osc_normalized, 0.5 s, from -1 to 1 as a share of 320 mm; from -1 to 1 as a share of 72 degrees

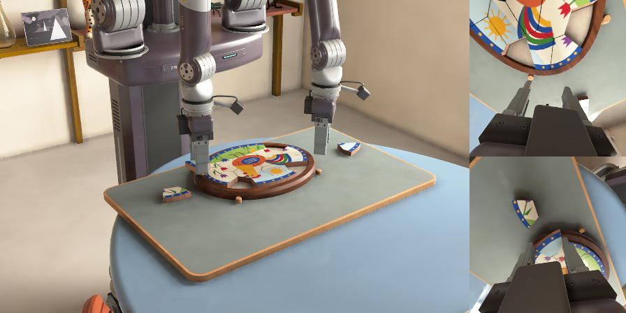R 343 -155 79, 0 0 -100, -93 38 0, 55. L 430 142 77, 0 0 -100, -65 76 0, 62. Base. Camera 1406 -833 688, -73 53 -43, 59 81 0

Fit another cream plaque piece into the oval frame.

[0.034, 0.028, -0.001, -0.008, -0.005, 0.083, 0.02, -0.029, 0.212, -0.016, -0.002, -0.003, 0.147, -0.33, 0.000, 0.000, 0.000]
